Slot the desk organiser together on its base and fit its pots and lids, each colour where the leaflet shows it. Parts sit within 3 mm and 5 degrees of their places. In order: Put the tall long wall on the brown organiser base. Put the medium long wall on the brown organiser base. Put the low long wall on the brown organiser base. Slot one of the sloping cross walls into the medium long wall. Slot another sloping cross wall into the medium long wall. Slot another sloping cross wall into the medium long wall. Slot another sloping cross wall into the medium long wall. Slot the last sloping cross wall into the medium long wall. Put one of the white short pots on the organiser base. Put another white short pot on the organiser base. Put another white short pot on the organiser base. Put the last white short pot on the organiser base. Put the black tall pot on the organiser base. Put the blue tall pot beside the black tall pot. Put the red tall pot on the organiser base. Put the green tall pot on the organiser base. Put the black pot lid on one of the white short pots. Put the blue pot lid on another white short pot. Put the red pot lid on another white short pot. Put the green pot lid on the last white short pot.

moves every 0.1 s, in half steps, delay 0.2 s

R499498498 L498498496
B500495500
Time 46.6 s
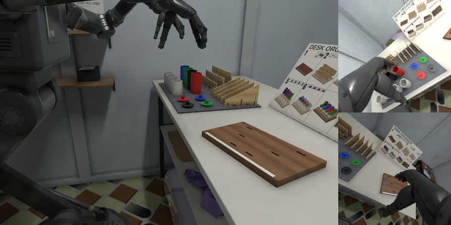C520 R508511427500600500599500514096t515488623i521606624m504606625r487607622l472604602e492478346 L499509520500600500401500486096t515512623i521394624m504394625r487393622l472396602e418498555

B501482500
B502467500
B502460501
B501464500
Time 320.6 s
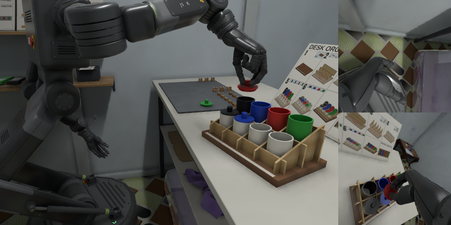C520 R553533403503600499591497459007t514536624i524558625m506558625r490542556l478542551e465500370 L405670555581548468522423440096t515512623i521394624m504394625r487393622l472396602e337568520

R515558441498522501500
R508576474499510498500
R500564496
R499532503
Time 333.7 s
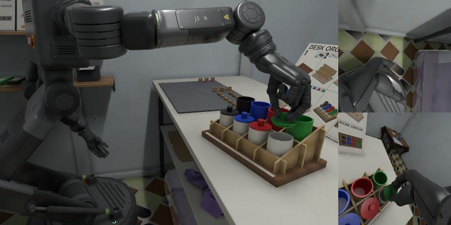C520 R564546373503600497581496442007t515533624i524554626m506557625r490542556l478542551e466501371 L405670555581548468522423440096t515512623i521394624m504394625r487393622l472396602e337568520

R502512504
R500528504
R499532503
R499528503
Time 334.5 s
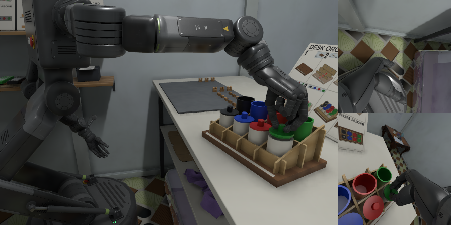C520 R564554373502600498581497442007t515534624i524555626m507557625r490543556l478542551e466501371 L405670555581548468522423440096t515512623i521394624m504394625r487393622l472396602e337568520

R499508503
hold
hold
Rt500506498i499497499m500497499
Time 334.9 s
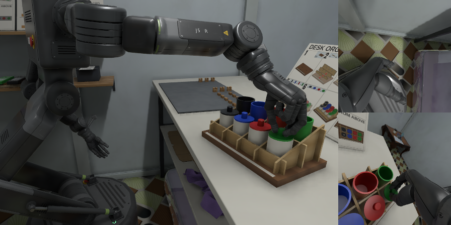C520 R564556373503600498581496442007t515534624i524554626m507557625r490543556l478542551e466500371 L405670555581548468522423440096t515512623i521394624m504394625r487393622l472396602e337568520

Rt500499500i500499500m500499500
Ri500501500m500501500
Rt500499500i500502500m500502500
Rt500498500i500503500m500503500
Rt500497500i500503500m500503500
R501498502500502500500t500491500i500511500m500509500r500499502l501498502
Rt500490501m500507500r500498506l500499503
Rt501490501r500499505l501498506
Rt501493501r500499503l500500504
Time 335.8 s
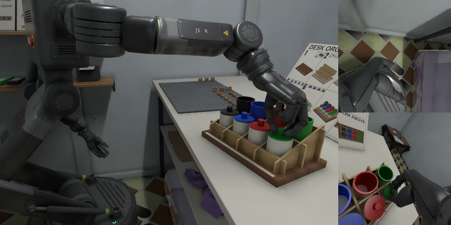C520 R564556373503600498581497441016t515530624i524560626m507563625r490543557l478541551e466500371 L405670555581548468522423440096t515512623i521394624m504394625r487393622l472396602e337568520

Rt501495500r500500502l500500502
Rr500500502l500500502
R500498504t500499500r500500502
R500494504t500504500r500500502
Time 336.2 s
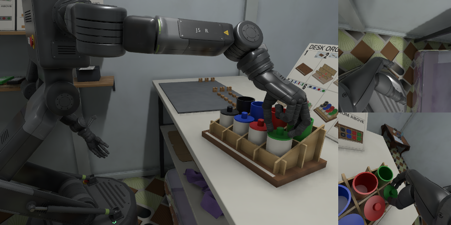C520 R564556373503600498581497441032t515521625i524568626m507567625r490541562l478540557e466500371 L405670555581548468522423440096t515512623i521394624m504394625r487393622l472396602e337568520

R501480502t499507500r500500502l500500501
R501458502
R498436501r500499501e493510499
R495420502r500499501l501499501
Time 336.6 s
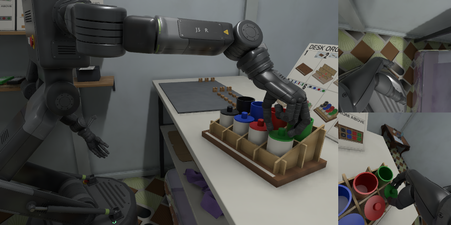C520 R564554373503600498581496441030t515523624i524568626m507567626r490541564l478540558e466500371 L405670555581548468522423440096t515512623i521394624m504394625r487393622l472396602e337568520

R487416501
R478416499
R468420497t500495500i500505500m500505500
R461422496t500489500i500511500m500511500
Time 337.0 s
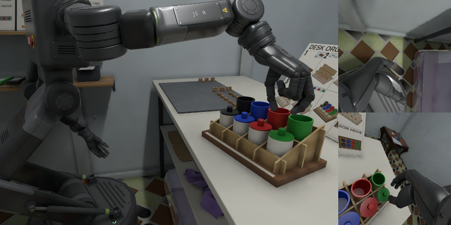C520 R563540373503600498581496441026t515526624i524568626m507567626r490540566l479539560e465501370 L405670555581548468522423440096t515512623i521394624m504394625r487393622l472396602e337568520

R461428496t500489500m500511500
R463436495e490512498
R472454497e493512499
Ri500501500e497502499
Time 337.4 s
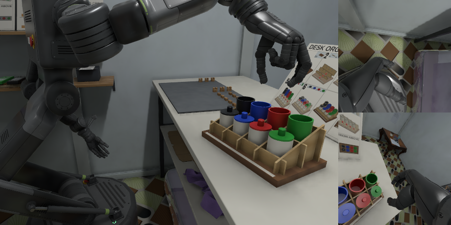C520 R556524372503600498581496441044t515517625i524577626m507577626r490540566l479539560e462502369 L405670555581548468522423440096t515512623i521394624m504394625r487393622l472396602e337568520

R499494503
hold
hold
hold
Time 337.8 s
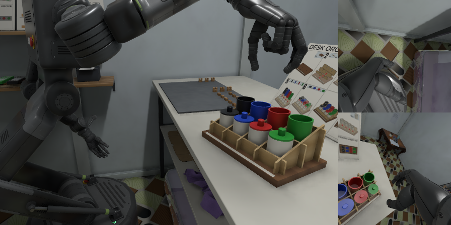C520 R552519371503600498581496441050t515514624i524579626m507579626r490540566l479539560e461503369 L405670555581548468522423440096t515512623i521394624m504394625r487393622l472396602e337568520

hold
hold
hold
hold
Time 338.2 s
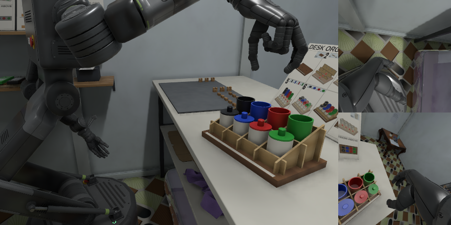C520 R552519371503600498581497441050t515514624i524579626m507579626r490540566l479539560e461503369 L405670555581548468522423440096t515512623i521394624m504394625r487393622l472396602e337568520

hold
hold
hold
hold
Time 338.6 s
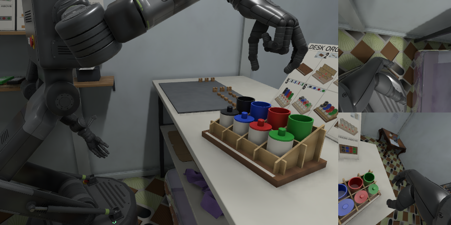C520 R552519371503600498581497441050t515514624i524579626m507579626r490540566l479539560e461503369 L405670555581548468522423440096t515512623i521394624m504394625r487393622l472396602e337568520

done
